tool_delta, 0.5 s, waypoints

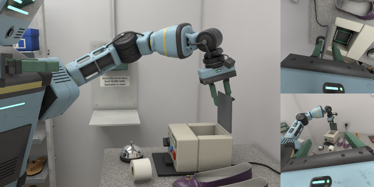R -213 54 602, 78 7 62, 63 -2 -78, 110. L 278 204 919, 26 96 2, -96 26 -7, 33. Camera 433, 0 19 98, 100 0 0

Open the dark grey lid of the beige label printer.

R500500500 L500502473501500500501
